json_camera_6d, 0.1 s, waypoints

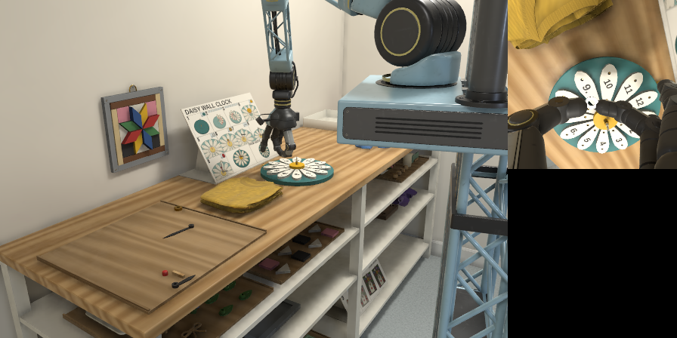R 103 -52 1668, 1 94 34, -40 -31 86, 11, tips 0 -19 158, 30 102 173, 0 15 160, -30 100 173. Base. Camera 583, -3 -95 -32
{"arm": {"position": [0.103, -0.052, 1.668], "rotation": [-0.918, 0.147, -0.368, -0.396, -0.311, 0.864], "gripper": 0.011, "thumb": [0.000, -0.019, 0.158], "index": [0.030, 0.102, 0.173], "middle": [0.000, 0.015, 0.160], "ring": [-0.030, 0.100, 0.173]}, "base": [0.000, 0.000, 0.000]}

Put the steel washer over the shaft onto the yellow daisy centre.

{"arm": {"position": [0.147, -0.064, 1.712], "rotation": [-0.916, 0.154, -0.371, -0.401, -0.313, 0.861], "gripper": 0.000, "thumb": [0.000, -0.016, 0.157], "index": [0.030, 0.102, 0.173], "middle": [0.000, 0.010, 0.157], "ring": [-0.030, 0.100, 0.173]}, "base": [0.000, 0.000, 0.000]}
